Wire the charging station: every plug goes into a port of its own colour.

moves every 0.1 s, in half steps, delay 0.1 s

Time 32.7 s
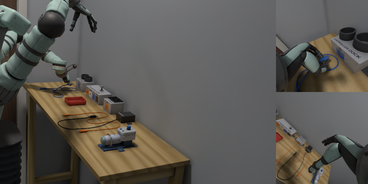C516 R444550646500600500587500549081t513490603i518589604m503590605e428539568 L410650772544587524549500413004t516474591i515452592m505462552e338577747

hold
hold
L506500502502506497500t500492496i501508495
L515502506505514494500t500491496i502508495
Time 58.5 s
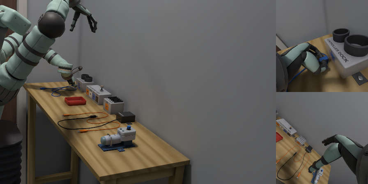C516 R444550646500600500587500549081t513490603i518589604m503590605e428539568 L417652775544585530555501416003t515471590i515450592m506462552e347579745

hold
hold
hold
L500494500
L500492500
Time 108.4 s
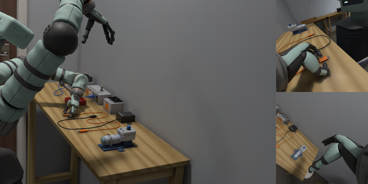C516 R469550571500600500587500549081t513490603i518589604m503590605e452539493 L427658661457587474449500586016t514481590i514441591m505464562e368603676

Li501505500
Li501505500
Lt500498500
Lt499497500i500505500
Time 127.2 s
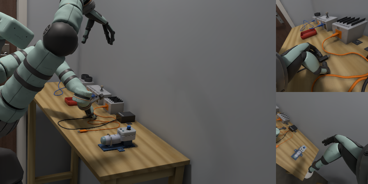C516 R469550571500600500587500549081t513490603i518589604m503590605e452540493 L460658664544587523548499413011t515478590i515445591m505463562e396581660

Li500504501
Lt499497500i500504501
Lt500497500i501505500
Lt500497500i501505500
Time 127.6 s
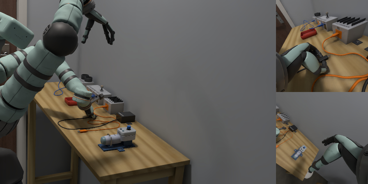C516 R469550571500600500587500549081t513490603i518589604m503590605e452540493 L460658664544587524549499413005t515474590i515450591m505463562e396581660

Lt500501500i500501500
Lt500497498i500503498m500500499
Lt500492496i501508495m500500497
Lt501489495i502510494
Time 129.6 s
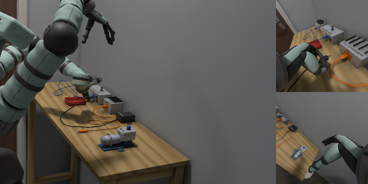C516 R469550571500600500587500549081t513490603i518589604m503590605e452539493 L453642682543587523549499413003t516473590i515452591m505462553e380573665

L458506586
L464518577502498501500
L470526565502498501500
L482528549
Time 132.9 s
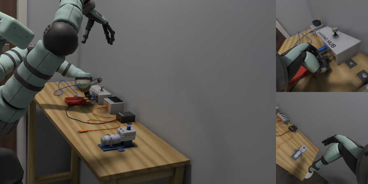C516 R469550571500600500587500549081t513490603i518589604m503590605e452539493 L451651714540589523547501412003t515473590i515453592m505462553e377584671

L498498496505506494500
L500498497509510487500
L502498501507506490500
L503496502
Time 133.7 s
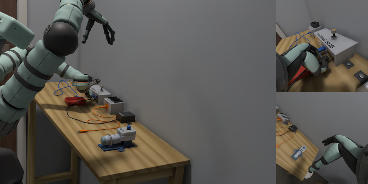C516 R469550571500600500587500549081t513490603i518589604m503590605e452539493 L452652715547585525543502410003t515473590i515453592m505462553e375584672

Lt501490496i502510494
L504498498i502509494
L503496500i502510494
L503494500t501488494i502512492
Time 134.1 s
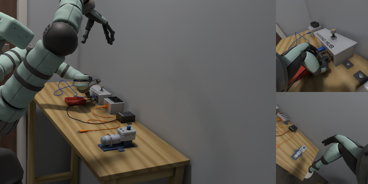C516 R469550571500600500587500549081t513490603i518589604m503590605e452540493 L453652715547585525543502410003t515473591i515453592m505462553e375585672

L503496500t502486493i503513491
Lt502484492i503515490
L504496498t503482491i503516489
Lt503481489i504517487
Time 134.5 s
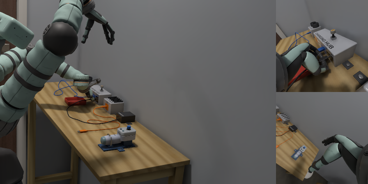C516 R469550571500600500587500549081t513490603i518589604m503590605e452540493 L453652715547585525543502410003t515473591i515453592m505462553e375585671

hold
hold
hold
hold
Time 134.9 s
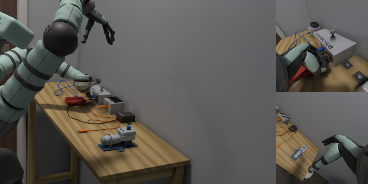C516 R469550571500600500587500549081t513490603i518589604m503590605e452540493 L453652715547585525543502410003t515473591i515453592m505462553e376585671

L501496498t503478486i505520485
L504496501t503475483i505522482
L507496500i506522481
L510496503t504475482
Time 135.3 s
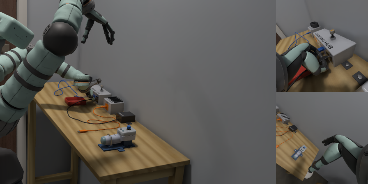C516 R469550571500600500587500549081t513490603i518589604m503590605e452540493 L453652716547585525543502410002t515473591i515453592m505462553e376585671

L514496505
L516496504
L513496502
L515496503
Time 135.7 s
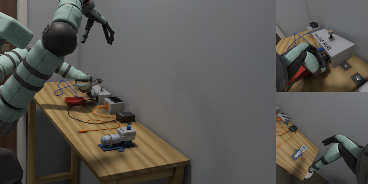C516 R468550571500600500587500549081t513490603i518589604m503590605e452540493 L454652716546585525543502410002t514472591i515453592m505462553e378586671

hold
hold
hold
hold
L506496499t503480488i504518487
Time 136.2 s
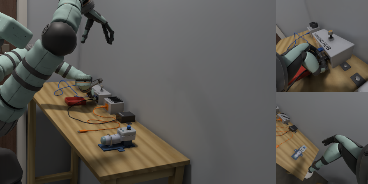C516 R468550571500600500587500549081t513490603i518589604m503590605e452540493 L455652716547585525543502410002t513472591i515452592m505462553e378586671

L498496496t501493497i501507497
L496496495t500501500i500499500
L495498494t500502500
L489498492499498502500t500503500i500498499
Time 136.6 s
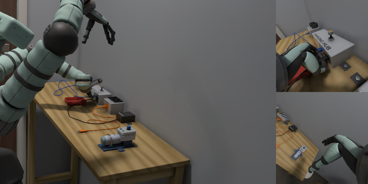C516 R469550571500600500587500549081t513490603i518589604m503590605e452540493 L455652716547585525543502410002t513472591i515452592m505462553e377585671

L485496489496494502500t500503500i500498500
L484494488496492502500t500505500i499494500m500500501
L482496487496492502500i499493500m500501505
L487496491m500502506
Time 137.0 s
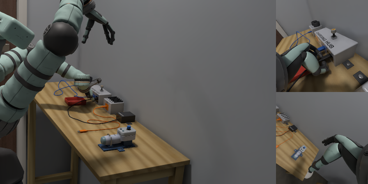C516 R469550571500600500587500549081t513490603i518589604m503590605e452539493 L452652714545586524546501411008t514476591i515448592m505462553e376584671

L494496495499498502500t501501500m500501506
Lt501500500m500500505
hold
hold
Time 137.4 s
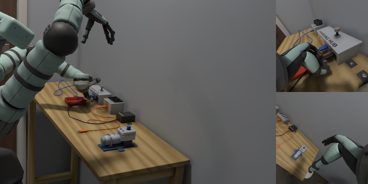C516 R469550571500600500587500549081t513490603i518589604m503590605e452539493 L450652713544587524549500413013t514479591i514443592m505464560e375584671

L498496496t500503500i500497500
L497496498498498499500
hold
L497496498
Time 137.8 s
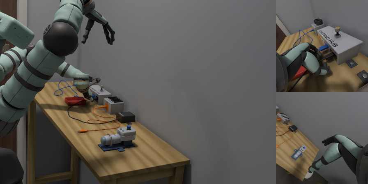C516 R469550571500600500587500549081t513490603i518589604m503590605e452539493 L450652713544587524549499413016t514481591i514440592m505464562e375584671

L495492496
L494484495
L487472491
L477462484498496496500
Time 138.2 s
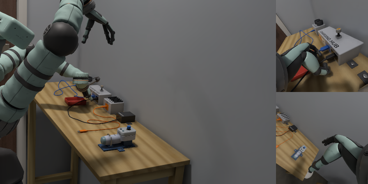C516 R469550571500600500587500549081t513490603i518589604m503590605e452539493 L449650713544587524549499413017t514481591i514440592m505463562e374583671

L469456471491486489500
L467456457482474480500
L465462443472460470500
L466472431464448464500
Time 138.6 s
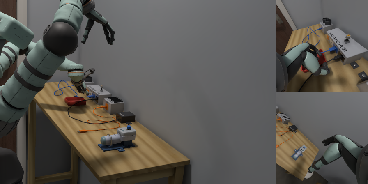C516 R469550571500600500587500549081t513490603i518589604m503590605e452539493 L444642707549584523558489419017t514481591i514440592m505463562e366578672

L468478425460440464500
L470484422459434465500
L472488418459430468500
L475488418457428474500e493498500
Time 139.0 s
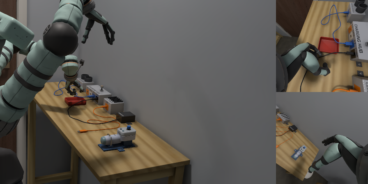C516 R469550571500600500587500549081t513490603i518589604m503590605e452540493 L436637689562574526578448466017t514481591i514440592m505463562e357578673

L478490418458426480500e498496499
L482490418459424485500
L487492419457422491500
L491492420458422497500
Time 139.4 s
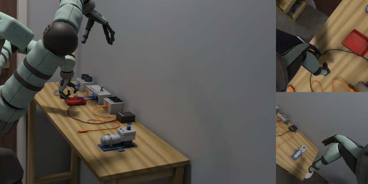C516 R469550571500600500587500549081t513490603i518589604m503590605e452539493 L431635672554575537570435529017t514481591i514440592m505463562e355577673

L499494420459422502500
L504496419459422510500
L513498421459422515500
L522502422459424520500e546512498
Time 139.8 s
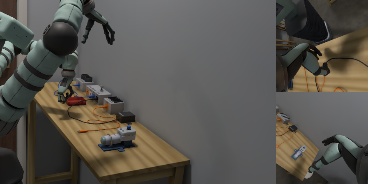C516 R469550571500600500587500549081t513490603i518589604m503590605e452539493 L431635655528588538539454580017t514481591i514440592m505463562e359579673

L532506422460426525500e557518497
L541510423461428531500e567526496
L555516424461430536500e579538490
L567522425462432539500e582544485
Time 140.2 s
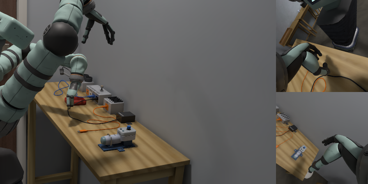C516 R469550571500600500587500549081t513490603i518589604m503590605e452540493 L437638638491598516493484598017t514481591i514440592m505463562e370583672

L570534430466440540500e584552479
L568542440470450538500
L556542454476462530500
L541538468483474520500
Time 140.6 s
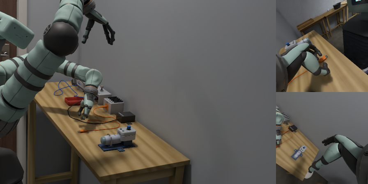C516 R469550571500600500587500549081t513490603i518589604m503590605e452539492 L451646623462591483456498590017t514481591i514440592m505463562e388593668

L521528481490486510500
L506514492496494502500
L500506497
L498502499
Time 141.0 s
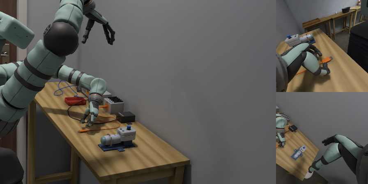C516 R469550571500600500587500549081t513490603i518589604m503590605e452539492 L455651619458587474448500585017t514481591i514440592m505463562e394600666

L500500497
hold
L498498499
hold
hold
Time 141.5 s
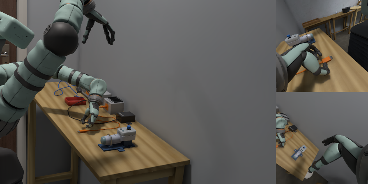C516 R469550571500600500587500549081t513490603i518589604m503590605e452539492 L456652619458587474448501585017t514481591i514440592m505463562e394600666

hold
hold
hold
L498498499
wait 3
L496504492500498500500
L493512485
L493520485500498503500
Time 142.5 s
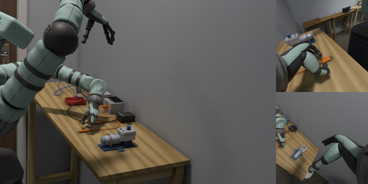C516 R469550571500600500587500549081t513490603i518589604m503590605e452539492 L455652619458587474447501585017t514481591i514440592m505463562e394600666

L495524486
L497518490
L496510495
L497504498
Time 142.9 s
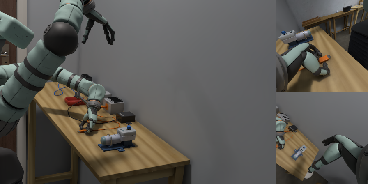C516 R469550571500600500587500549081t513490603i518589604m503590605e452539492 L455657616457586473447500585017t514481591i514440592m505463562e394603665

Lt499500500
hold
Li499500500
Lt500497500i500502500
Lt500495500i500505500
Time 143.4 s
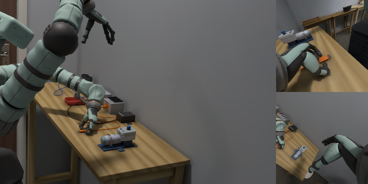C516 R469550571500600500587500549081t513490603i518589604m503590605e452539492 L455658616457586473447500585017t514481590i514440591m505463562e394603665

L498502499
Li501504500
Li500504501
Lt499498500i500504501
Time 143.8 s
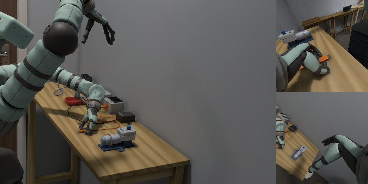C516 R469550571500600500587500549081t513490603i518589604m503590605e452539492 L455658616457586473447500585011t515478590i515445591m505463562e394603665

Lt499497500i500504500
Lt500497500i501505500
Li500503500
Lt500497499i501503499
Lt500493497i501507496m500500497
